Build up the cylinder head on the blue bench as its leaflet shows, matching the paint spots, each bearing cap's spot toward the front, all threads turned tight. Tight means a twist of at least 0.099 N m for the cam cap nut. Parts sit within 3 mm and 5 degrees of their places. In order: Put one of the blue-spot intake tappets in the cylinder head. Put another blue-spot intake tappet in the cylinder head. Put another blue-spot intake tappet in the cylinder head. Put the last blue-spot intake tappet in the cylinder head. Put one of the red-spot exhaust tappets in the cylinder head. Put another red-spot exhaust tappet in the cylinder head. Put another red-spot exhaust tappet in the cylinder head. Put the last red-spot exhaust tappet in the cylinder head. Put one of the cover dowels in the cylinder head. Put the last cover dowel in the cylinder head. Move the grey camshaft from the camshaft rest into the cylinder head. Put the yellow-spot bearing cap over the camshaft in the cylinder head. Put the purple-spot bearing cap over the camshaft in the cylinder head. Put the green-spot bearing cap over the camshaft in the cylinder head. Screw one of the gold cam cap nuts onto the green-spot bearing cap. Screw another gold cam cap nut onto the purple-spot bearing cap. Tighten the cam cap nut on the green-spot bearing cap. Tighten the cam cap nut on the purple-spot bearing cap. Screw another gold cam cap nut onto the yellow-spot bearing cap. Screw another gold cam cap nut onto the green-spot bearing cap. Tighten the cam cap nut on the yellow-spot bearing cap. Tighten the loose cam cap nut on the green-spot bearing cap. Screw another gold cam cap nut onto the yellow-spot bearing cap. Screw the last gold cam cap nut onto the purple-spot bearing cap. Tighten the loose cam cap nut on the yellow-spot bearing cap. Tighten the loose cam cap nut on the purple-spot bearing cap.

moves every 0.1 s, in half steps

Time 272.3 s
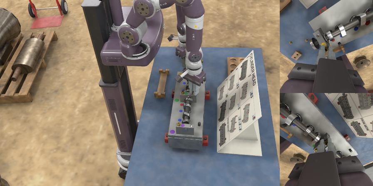C544 R533752506501600501563500422012e524625510 L529753556500600500417500444012e519628573

R494498499500610500500 L498498504501616498500
R494498499499610502500e488504505 L499498502501616498500e502500496
R493498501501610503500 L497498501500616500500
R493498501502610501500 L496498503500616500500
R494498503502610501500 L496498503501616498500
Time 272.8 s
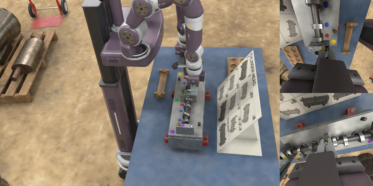C544 R533752506500600500463500407012e523626510 L529753556500600500413500550012e519628573

R494498503500610500500 L496498503501616498500
R494498503500610500500 L496498503500618500500
R494498503502610501500 L496498503499618502500
R494498503502606501500 L496498503500612500500
R495498504500588500500 L496498503500590500500
